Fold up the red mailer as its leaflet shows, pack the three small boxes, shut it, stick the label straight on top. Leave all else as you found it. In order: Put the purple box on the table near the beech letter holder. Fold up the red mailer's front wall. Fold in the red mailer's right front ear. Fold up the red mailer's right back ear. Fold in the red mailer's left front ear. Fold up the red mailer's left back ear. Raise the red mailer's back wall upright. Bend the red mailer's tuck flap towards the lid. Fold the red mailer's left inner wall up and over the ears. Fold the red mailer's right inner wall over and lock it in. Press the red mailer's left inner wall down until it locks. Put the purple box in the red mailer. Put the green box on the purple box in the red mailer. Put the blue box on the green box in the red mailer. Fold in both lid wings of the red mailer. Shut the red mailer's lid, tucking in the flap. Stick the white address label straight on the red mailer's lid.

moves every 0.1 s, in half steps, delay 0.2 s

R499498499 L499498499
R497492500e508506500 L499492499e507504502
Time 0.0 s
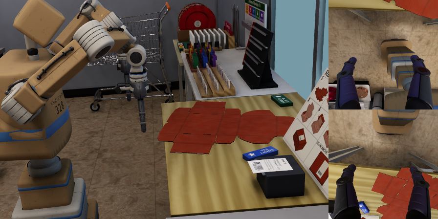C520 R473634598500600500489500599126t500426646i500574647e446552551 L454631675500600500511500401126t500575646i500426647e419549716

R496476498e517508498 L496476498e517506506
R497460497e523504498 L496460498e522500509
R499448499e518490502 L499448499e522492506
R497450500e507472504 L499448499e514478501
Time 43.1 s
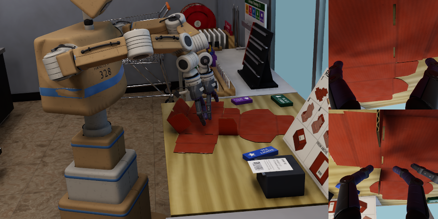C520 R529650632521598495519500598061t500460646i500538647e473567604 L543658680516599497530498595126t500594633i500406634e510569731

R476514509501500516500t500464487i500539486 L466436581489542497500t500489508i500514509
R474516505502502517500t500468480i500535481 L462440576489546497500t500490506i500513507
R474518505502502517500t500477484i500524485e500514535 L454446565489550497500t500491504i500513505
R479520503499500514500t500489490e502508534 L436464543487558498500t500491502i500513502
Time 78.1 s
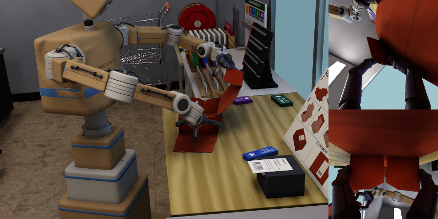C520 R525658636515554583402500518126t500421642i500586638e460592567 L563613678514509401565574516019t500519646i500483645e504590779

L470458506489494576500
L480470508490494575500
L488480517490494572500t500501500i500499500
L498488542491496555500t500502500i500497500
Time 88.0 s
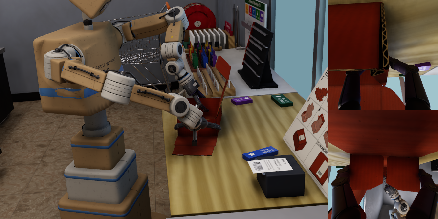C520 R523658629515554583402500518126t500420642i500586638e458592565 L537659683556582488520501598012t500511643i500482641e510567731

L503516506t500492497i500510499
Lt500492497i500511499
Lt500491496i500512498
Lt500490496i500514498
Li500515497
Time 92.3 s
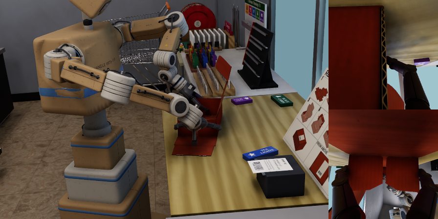C520 R523658629515554583402500518126t500417640i500586638e458592565 L538659683571569486519501598004t500509644i500488643e509572723

Rt500506503 L496522498506500497500t500496499i500501501
L496524498507498499500
L497528497506498497500
Ri500493504 L497528497506498495500e490526466
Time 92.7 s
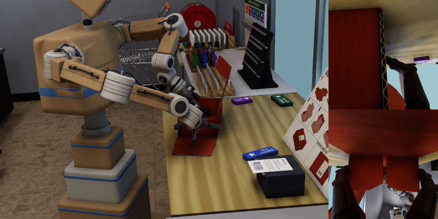C520 R523658629515554583402500518126t500417640i500587638e459592565 L537659683572569487520497598005t500509644i500487643e508572721

Rt500505503 Le489526464
hold
Ri500492504
L499526499
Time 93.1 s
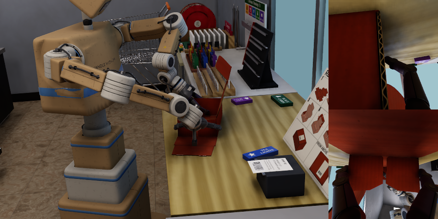C520 R523658629515554583402500518126t500417641i500587638e458592565 L537660683570570487522495597006t500510644i500487644e508571721

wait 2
Rt500503501i500496502 Lt500498500i500501500
Rt500501500i500500501 L499524499t500499500i500501500
Rt500498498i500502498 Lt500502500i500498500
R497500500t500495497i500504497 L501520499t500504499i500496500
R496496496t500485489i500512493 L500512500497492491500t500514500i500487501
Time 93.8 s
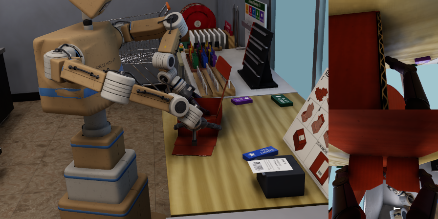C520 R523658629515554583402500518126t500417640i500589637e458592565 L537660683570570487522496597007t500511645i500487644e508571722

R493492487t500484487i500513493 L501498501496492493500t500527500i500479502
R491486476t500488490 L500472503498492504500t500521501i500483502
R488482467 L496444504502492520500i500489502
R487480466500502500500 L490418507508496544500t500502501i500495501
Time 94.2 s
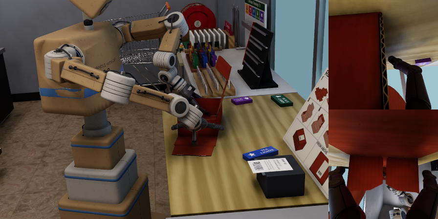C520 R523658627515554583402500518126t500402629i500601630e457591563 L537660683568572486521498598042t500530645i500472646e509569724

R487480468 L483408505511498558500e490422569
R491484476 L483416502509500557500e487438548
R492492486 L486440499506500541500e489466518
R496496493 L492468500502500523500
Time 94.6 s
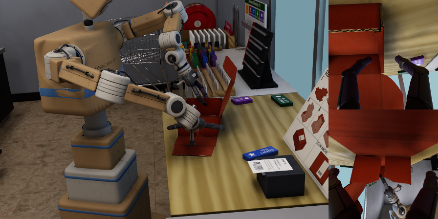C520 R521654620516554582402500519126t500399626i500602629e454589559 L534644684542590493519499598055t500536646i500465647e507555736

L496488501500500508500
hold
hold
L497498503500500500500
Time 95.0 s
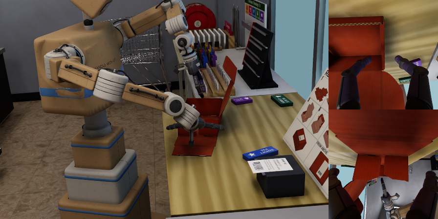C520 R521654618516554583402500519126t500399626i500602629e453588558 L533639684528596494519500598055t500536646i500465647e506553737

hold
R497496500501506504500t500512510i500487508 L494498500500506500500t500495500i500505500
R494492497504512513500 L490500495500518500500
R490488490506522527500t500512509i500489506 L482500489499536499500t500495500i500505500
R489482483508536541500t500512508i500491505 L472502482499556499500t500497499i500505499
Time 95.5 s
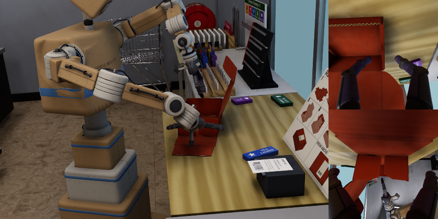C520 R520654618517554582402498521126t500404631i500596633e452588557 L532639683528596494522500598051t500534646i500467647e506553738

R487480477512544551500t500511508i500486509 L464502476499570499500t500487497i500519495
R487478474514548556500t500509507 L463502475496574498500t500494499i500509498e503504524
R487476474515550557500t500509505i500488507 L464502473496578498500t500487497i500518495
R487476477515550557500t500509503i500488504e472492479 L464502473497578500500t500506502i500491503
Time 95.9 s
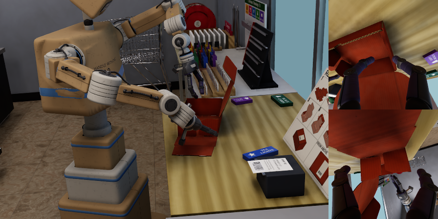C520 R518650614522554581417467544126t500419642i500583641e446589552 L526639678524595482560500580029t500524645i500478645e507553742

R487478477515548557500t500509502i500488502e477492484 L463504472497578500500i500490503
R487476474513550558500t500506500i500487500 L463504472496578498500
R488474476513548558500t500504500i500489500 L464502473496578498500
R487476477514548556500t500508500i500489500 L464502473497576497500
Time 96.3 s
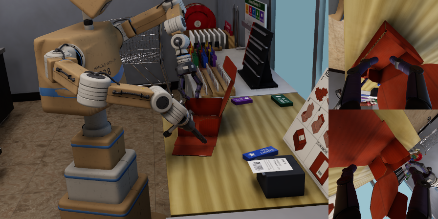C520 R516646608528556578457434562121t500430646i500567647e440587548 L519640672511595470593501537035t500527646i500475646e508555744

R488480481511540547500t500509500i500488500 L471502478499564499500
R491484487509530536500t500509500i500488500 L477500484499548499500
R496490493506518521500t500508500i500488500 L486500491497528500500
R497494500t500507500i500488500
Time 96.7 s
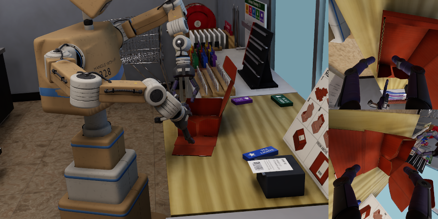C520 R514642603531560574504422562097t500440646i500553647e436586545 L512641666496594467599500488039t500529646i500473647e508556741

Rt500507500i500488500 L497498503500504500500
Rt500508500i500488500 Le497494494
Rt500509500i500488500
Rt500509500i500488500
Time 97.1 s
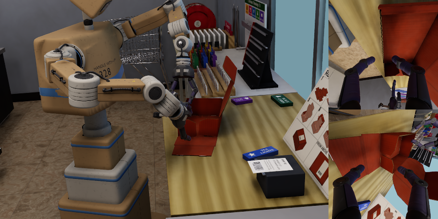C520 R514642602531561573513421560074t500449646i500539647e436586545 L511641665493594467598500479039t500529646i500473647e508555741

Rt500509500i500488500
Rt500509500i500489500
Rt500512500i500495500
Rt500512500i500496500 L498498504
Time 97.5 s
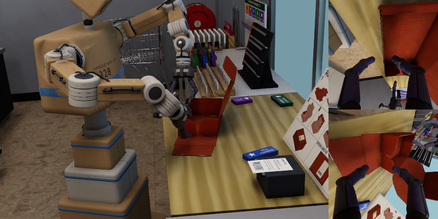C520 R514642602531561573513421560049t500460646i500525647e436586545 L511641665493594467598500479039t500529646i500473647e508555741

Rt500513500
R498496504t500504499i500494499
Rt500512496i500480493
Rt500505498i500495498
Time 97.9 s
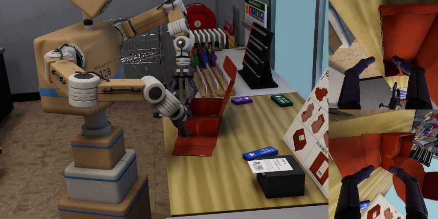C520 R514642602531561573513421560029t500475647i500520647e436586545 L511641666493594467598500479039t500529646i500473647e508555741

Rt500503501i500505501 L500498503t500494500i500505500
R496498498500504506500 L500504503
R495500494501510513500 L500514503t500494500i500505500
R492500488502520523500 L499530501500498500500t500494500i500505500
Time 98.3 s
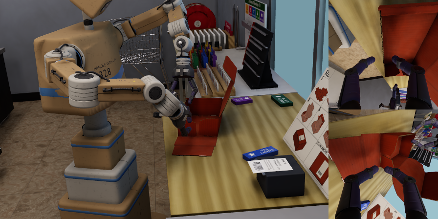C520 R514642602531561573513421560018t500480645i500515645e436586545 L511641666493594467598500479035t500526646i500475647e508555741

R491500484503526530500 L499540501t500494500i500505500
R491502481504530534500 L500540503t500494500i500505500
R489502480506530536500 L498534504t500494500i500505500
R489502480506532536500 L498522504t500495500i500505500
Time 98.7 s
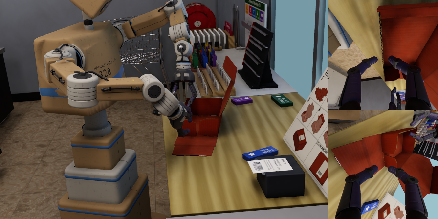C520 R513642599531564570535424555023t500479646i500519646e435586545 L511648666493594467598500480021t500518646i500480647e509560740

R489502480504532537500 L499510501t500495500i500505500
R489502480504532537500 Lt500495500i500505500
R489502480504530537500 Lt500495500i500505500
R489502480506530536500 L498498504t500494500i500505500
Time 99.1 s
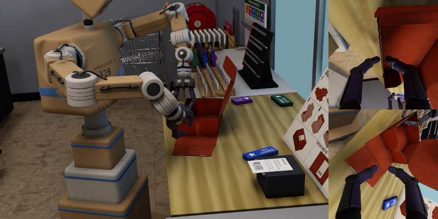C520 R511644594528570566565435540023t500479646i500519646e435585545 L511653665493594467598500480009t500512646i500486647e510563739

R491502481506530536500 L500496503t500495500i500505500
R491502481503530535500 L503492503501500504500t500499499i500502499
R491502481503530535500 L507486502501500510500t500489494i500519491
R489502480504532537500e522488509 L511476500502500517500t500478486i500534478
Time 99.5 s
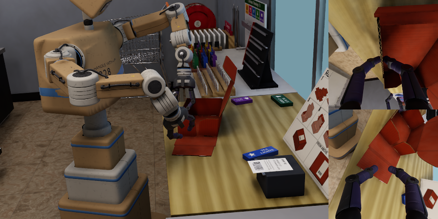C520 R509645589524574563586454521023t500479646i500519646e437584546 L511653666493594467598500480000t500506647i500489648e510562739

R489502480504530537500e524484514 L514468498505500523500t500470480i500542468
R489502480503530535500e525488515 L517466498506500524500t500471480
R491504481504530534500e526492517 L517466498505500526500
R492516488503526530500e526494517 L514468498503500521500
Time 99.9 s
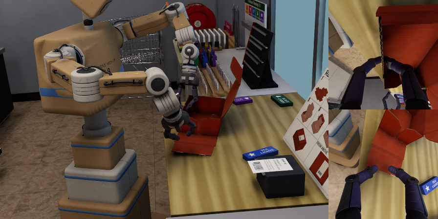C520 R507646585518577561598478499023t500479646i500519646e440582547 L514648665480593469597514480000t500505645i500492646e509562736

R492530494503520524500 L508478500504500516500
R496534501502512514500 L504486502501500510500
R497532506500506506500 L501492501
R498518507
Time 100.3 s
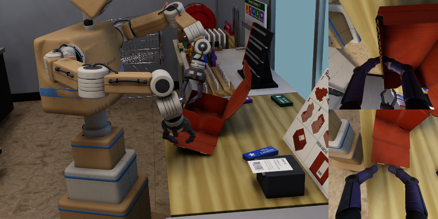C520 R506651582513578561598499481023t500479646i500519646e443583550 L517642664467590472594528481000t500504645i500492646e508561731

hold
hold
hold
R497512508t500506500i500496501
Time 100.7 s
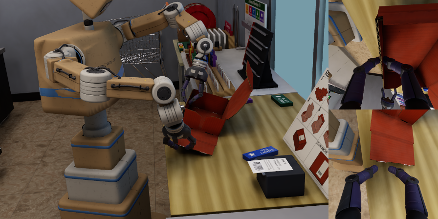C520 R506655582513579560598500480023t500479646i500519646e444584550 L517642664466590472594529480000t500504645i500492646e508561731

R498526513
R499534523i500495500
R502530531t500504499i500494498
R503518535500500500500t500501500i500498500 L496500504500500497500
R503500533 L494504505500500494500
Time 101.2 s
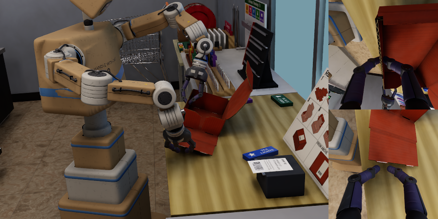C520 R506660585512579560598500480014t500485646i500515647e444588551 L517642664466590472594529480000t500504645i500492646e508561731

R502482526t500499500 L491512505499500490500
R502470523 L487518501496500487500
R501456524499498499500 L486522502495500483500
R502446528499496499500 L484520501495500483500
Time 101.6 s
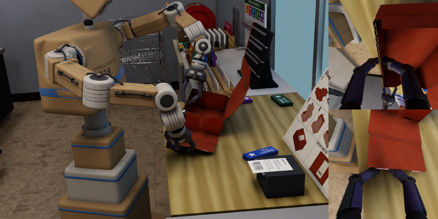C520 R507660590513579560598500480012t500486646i500514647e444589551 L516644665471591472595524480000t500504644i500492646e509561734

R504438534499494499500i500499499 L483522502494500481500
R504438540496492498500 L484522501494500481500
R504442545494490497500 L486522502495500483500
R507444551493486496500e526460522 L486520502496500484500
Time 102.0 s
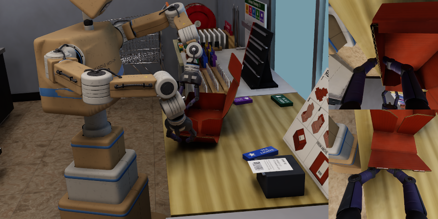C520 R508650595512579560598499482013t500485646i500515647e445584551 L513649666483594469597512480000t500504644i500492646e510563738

R508450555492482494500e533462529 L489514502496500487500
R509456560489482494500i500499500e537462534 L493506501497500491500
R510464564489482494500e538460535 L496502501
R510470564488482492500 L497502500499500499500t500473482
